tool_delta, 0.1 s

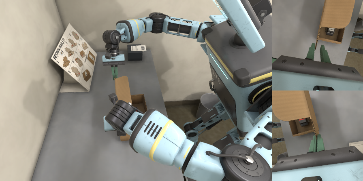R -113 616 693, 4 91 -41, -100 0 -9, 2. L -65 593 375, -10 91 41, 99 4 14, 19. Base. Camera 801, 0 72 70, 100 0 0

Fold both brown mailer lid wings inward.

R500500500500500500498 L496500522500500500499 B500500500
